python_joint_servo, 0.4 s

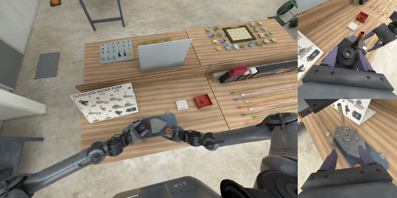R joints 43 61 -124 116 25 -12 -142, 254 -138 168, 39 65 -65, 86 -51 0, 67. L joints 24 52 -81 129 -6 -34 -139, 300 13 272, 37 -67 -64, -88 -48 0, 59. Torso joints 659. Base. Head -12 69. Camera 215 -11 967, 35 -7 -93, -20 -98 0
right.servo_j([0.754, 1.059, -2.166, 2.028, 0.434, -0.210, -2.482])
right.gripper.move(0.067)
left.servo_j([0.422, 0.910, -1.407, 2.246, -0.108, -0.598, -2.429])
left.gripper.move(0.059)
torso.move(0.659)
base.move(0.000, 0.000, 0.000)
head.move(-0.202, 1.200)

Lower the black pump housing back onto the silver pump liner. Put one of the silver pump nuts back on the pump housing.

right.servo_j([0.754, 1.071, -2.169, 2.034, 0.433, -0.201, -2.486])
left.servo_j([0.458, 0.768, -1.397, 2.143, -0.154, -0.635, -2.398])
left.gripper.move(0.049)
